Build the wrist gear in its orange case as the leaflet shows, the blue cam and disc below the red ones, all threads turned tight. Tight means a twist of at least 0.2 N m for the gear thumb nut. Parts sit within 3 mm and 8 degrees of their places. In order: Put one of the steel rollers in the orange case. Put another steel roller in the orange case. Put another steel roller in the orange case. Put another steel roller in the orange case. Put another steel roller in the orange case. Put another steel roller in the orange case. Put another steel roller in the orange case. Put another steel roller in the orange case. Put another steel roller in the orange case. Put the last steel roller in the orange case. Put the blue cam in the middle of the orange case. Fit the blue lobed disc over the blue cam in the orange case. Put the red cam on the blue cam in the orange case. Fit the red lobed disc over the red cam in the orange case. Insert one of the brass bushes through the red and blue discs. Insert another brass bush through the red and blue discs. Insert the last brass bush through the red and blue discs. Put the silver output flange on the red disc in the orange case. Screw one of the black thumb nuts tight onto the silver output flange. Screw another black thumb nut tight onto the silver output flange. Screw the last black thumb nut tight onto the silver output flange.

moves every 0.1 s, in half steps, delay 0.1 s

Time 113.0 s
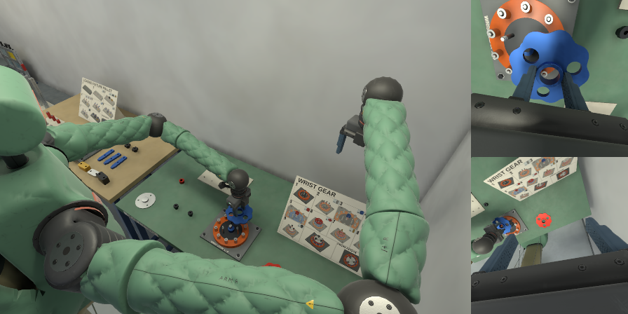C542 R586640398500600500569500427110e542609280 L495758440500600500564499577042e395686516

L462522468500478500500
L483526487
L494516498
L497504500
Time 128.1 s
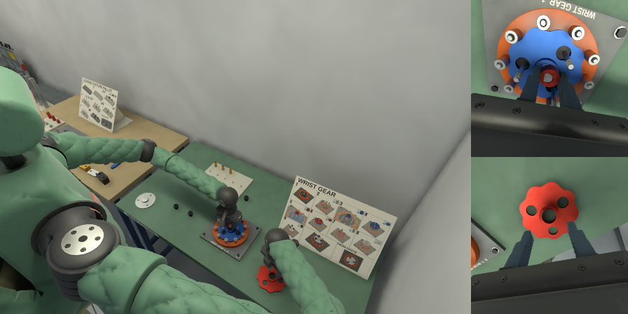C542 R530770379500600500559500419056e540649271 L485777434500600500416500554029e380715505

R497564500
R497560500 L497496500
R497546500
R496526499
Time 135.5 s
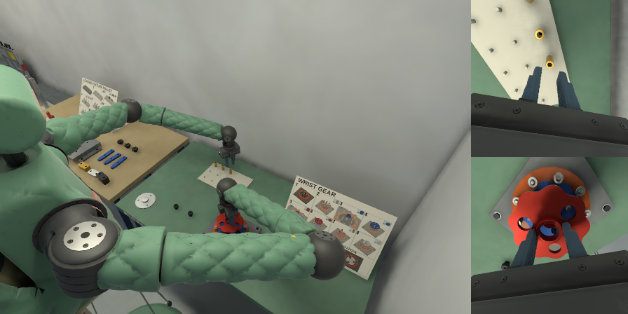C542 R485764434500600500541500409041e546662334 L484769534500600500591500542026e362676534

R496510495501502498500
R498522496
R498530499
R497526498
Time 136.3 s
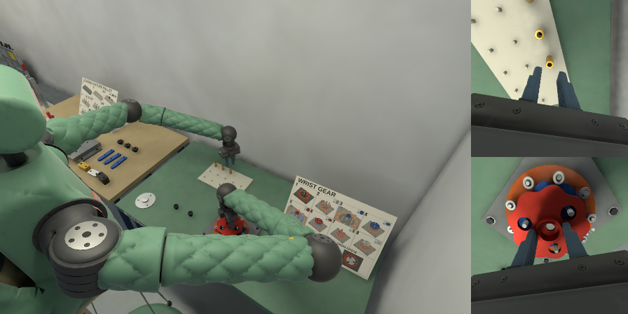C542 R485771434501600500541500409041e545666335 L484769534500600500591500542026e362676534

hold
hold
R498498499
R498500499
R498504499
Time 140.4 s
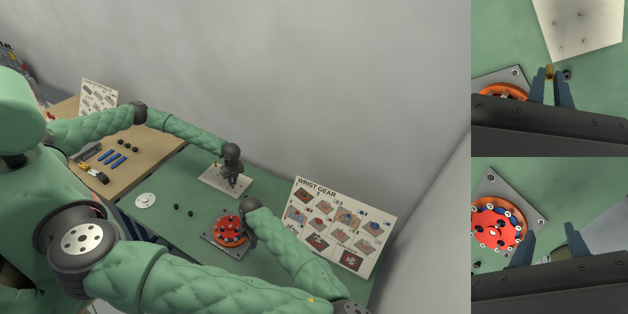C542 R509750396500600500541501409047e544647284 L489761486500600500591500542015e373677530

R556486407 L507484392
R551486413 L507482392
R537490435 L506482394
R526492457 L507482392
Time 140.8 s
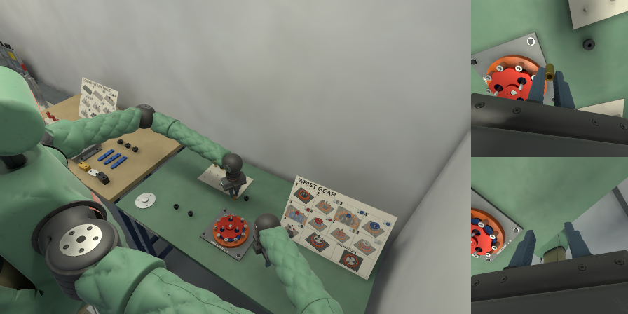C542 R521747377499600500541501409047e536643261 L491757463500600500591500542015e383679525

R512496481 L506484394
L506486396
L506496401
R496496499 L504508412
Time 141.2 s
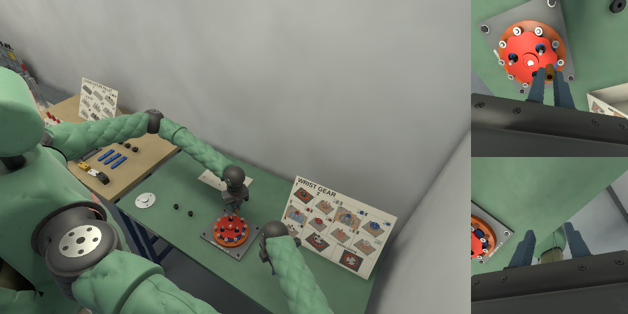C542 R525747371500600500541500409047e533642255 L493755440500600500591500542015e395682518

L501520443
L500524477
L497516498
hold
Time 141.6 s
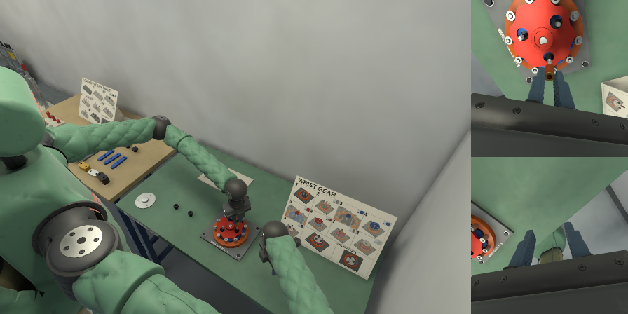C542 R525747370500600500541500409047e533642254 L494758428500600500591500541015e401687512

hold
hold
hold
hold
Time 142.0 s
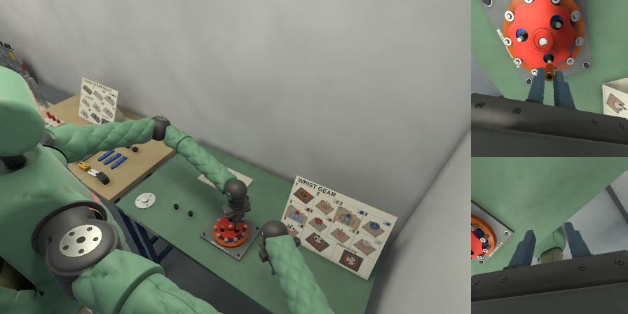C542 R525747371500600500541500409047e533642254 L494759428500600500591500541015e401687512

hold
L494496501
hold
hold
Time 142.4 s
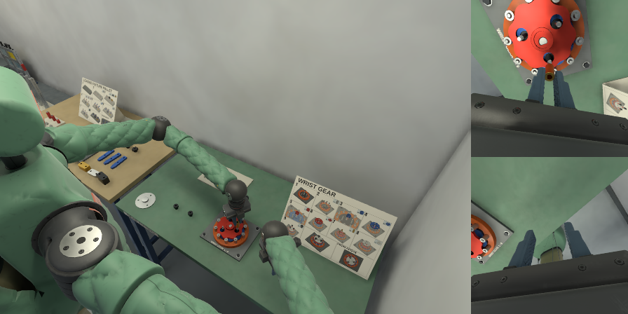C542 R525747370500600500541500409047e533642254 L494759428500600500591500541015e401687512

hold
hold
L498500499
L497504500
L497508500
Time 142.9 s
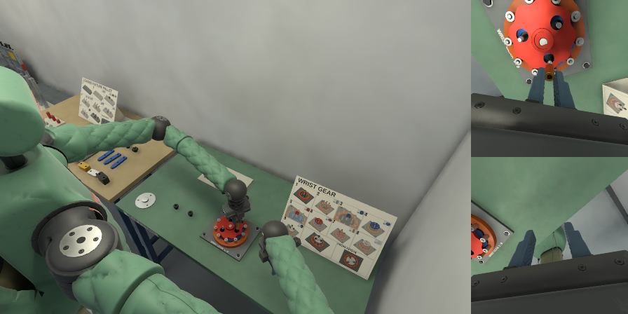C542 R525747371500600500541500409047e533642254 L494759428500600500591500542015e401687512

L497508500
L497508500
L497508500
L497510500
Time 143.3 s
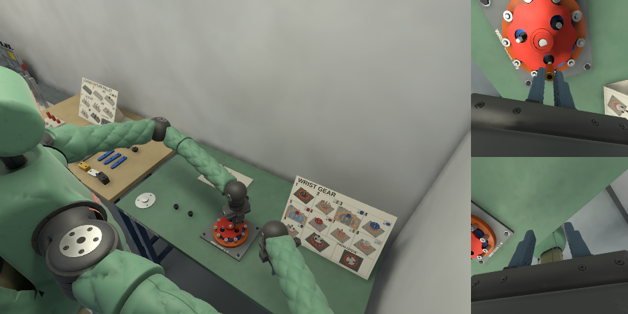C542 R525747371500600500541500409047e533642254 L494762428500600500591500542015e401688511

L498510499
L497508500
L497508500
L497510500
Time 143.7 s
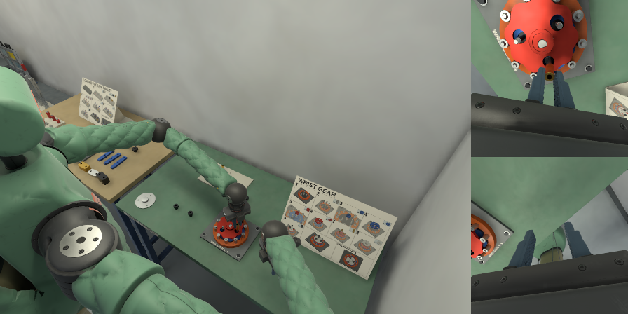C542 R525747371500600500541500409047e533642254 L494764428500600500591500541015e401689511

L497508500
L497508500
L496508499
L496510499
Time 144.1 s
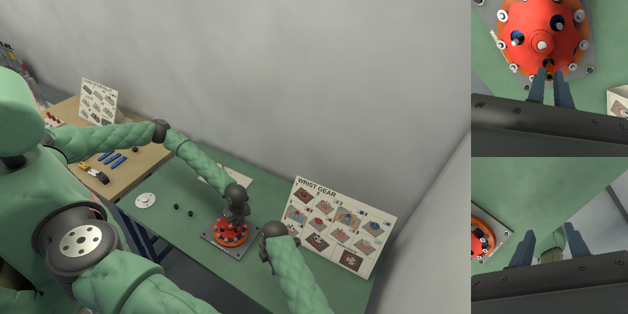C542 R525747371500600500541500409047e533642254 L494767428500600500591500542015e400690511

L497510500
L497508500
L497508500
L498508499
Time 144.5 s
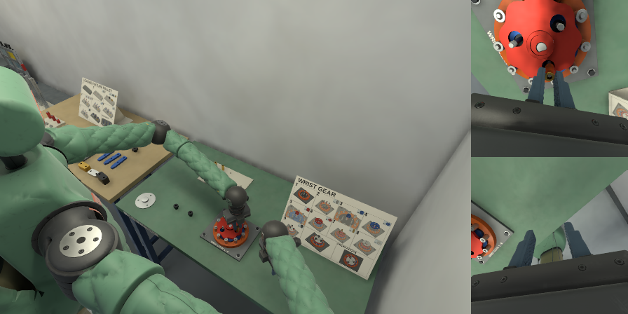C542 R525747371500600500541500409047e533642254 L494769428500600500591500542015e400692510

L498510499
L498508499
L498510499
L498508499
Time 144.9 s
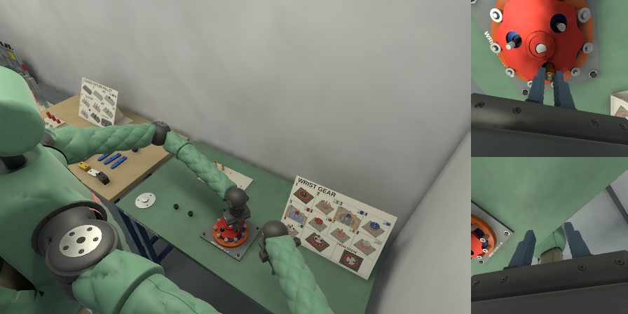C542 R525747371500600500541500409047e533642254 L494772428500600500591500542015e400693509

L497510500
L497508500
L496510499
hold
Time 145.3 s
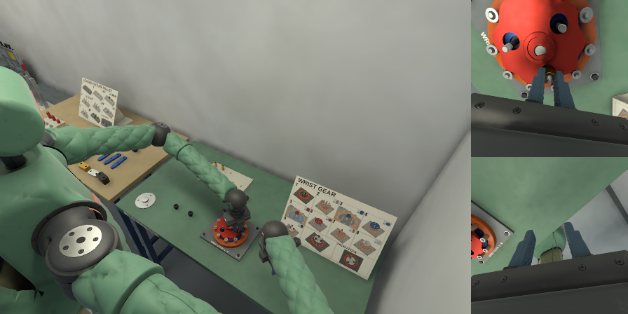C542 R525747371500600500541500409047e533642254 L494774428500600500591500541015e400694509

hold
L497496500
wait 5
L498498499500500500511
L498494499
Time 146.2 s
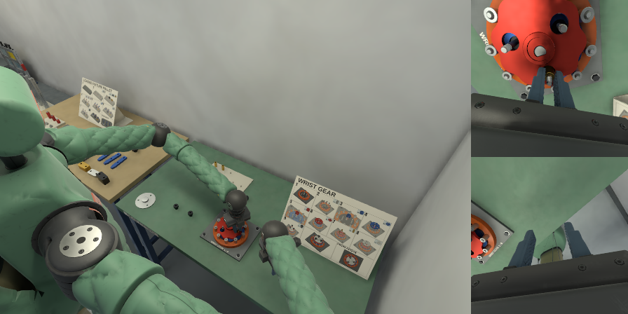C542 R525747371500600500541500409047e533642254 L494775428500600500591500542015e400694509

L497478500
L496460505
L492446530501502498500
L486440560501506498500
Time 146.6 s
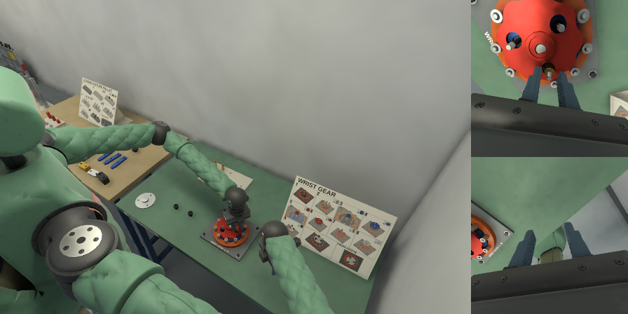C542 R525747371500600500541500409047e533642254 L494770429500600500591500541026e400692510

L480454591500510500500
L475478607499512502500
L475492612500512500500
L476496613500512500500
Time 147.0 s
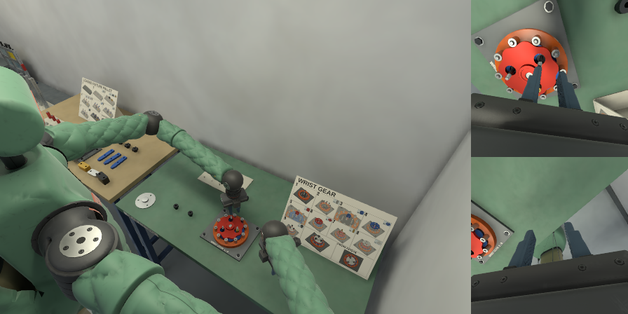C542 R525747371500600500541500409047e533642255 L490763448500600500594500535026e391684519

L477496611500512500500
L478496614500512500500
L476496613500512500500
L475496612500512500500
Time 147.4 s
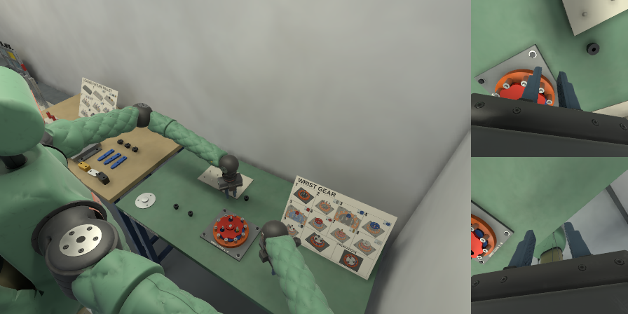C542 R525747371500600500541500409047e533642254 L486762472500600500597500526026e378679528

L476496610500512500500
L476496613500512500500
L475496615500512500500
L475496615500512500500
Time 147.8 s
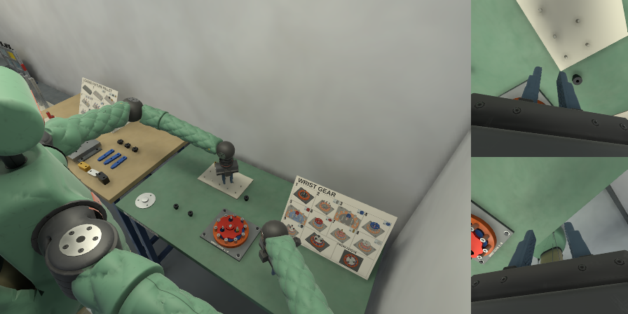C542 R525747371500600500541500409047e533642254 L481762496500600500598500517026e366674533

L476496613500512500500
L476496613502512501500
L478496614503512500500
L477500611501512498500
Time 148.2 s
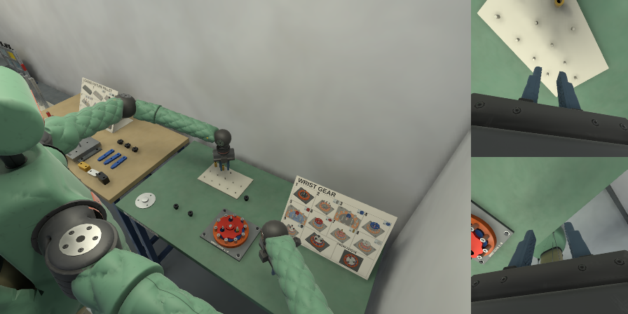C542 R525747371500600500541500409047e532642254 L477762519499600500600501509026e357670536

L478512607500510500500
L479524593500508500500
L486530557500506500500
L493530522
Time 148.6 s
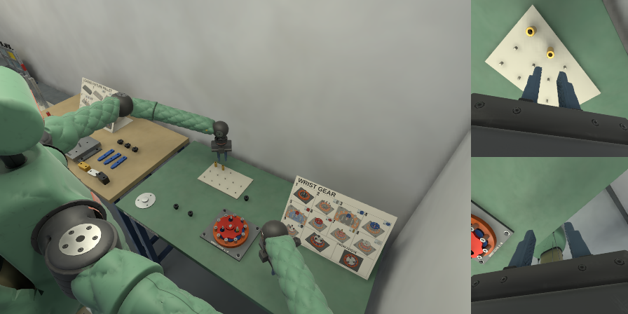C542 R525747371500600500541500409047e532642254 L473766540500600500600500502026e353669537

L497518500
L497504498
L497496500501500498500
hold
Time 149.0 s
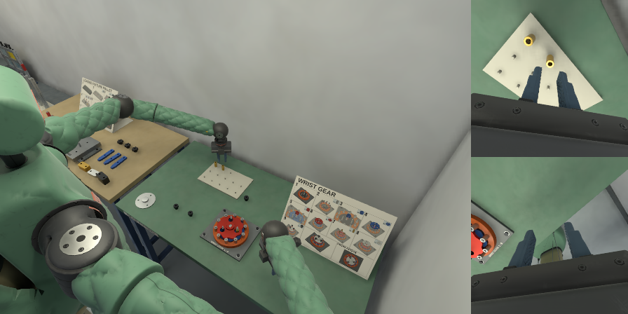C542 R525747371500600500541500409047e532642254 L473769541500600500600500501026e353671537

L497504500
L497534500e526518490
L499562502e532530484
L499556502
